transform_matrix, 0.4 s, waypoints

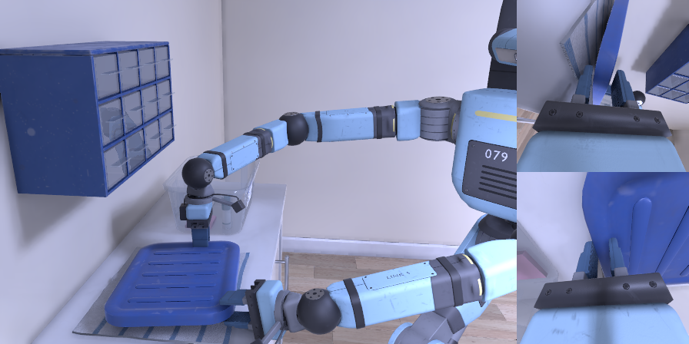R 726 -496 40, 2 5 -100, 63 78 6, 21. L 839 -205 44, 48 -85 -22, 7 -22 97, 32. Camera 1261 407 557, -59 -74 -31, -78 62 0
right matrix: -0.778 0.627 0.022 0.726 0.627 0.777 0.055 -0.496 0.018 0.056 -0.998 0.040; gripper: 0.021
left matrix: 0.875 0.071 0.478 0.839 0.481 -0.216 -0.849 -0.205 0.043 0.974 -0.223 0.044; gripper: 0.032

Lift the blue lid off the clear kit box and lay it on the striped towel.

right matrix: -0.776 0.630 0.027 0.726 0.630 0.774 0.060 -0.496 0.017 0.063 -0.998 0.041; gripper: 0.000
left matrix: 0.873 0.071 0.483 0.834 0.485 -0.232 -0.843 -0.196 0.052 0.970 -0.237 0.044; gripper: 0.037
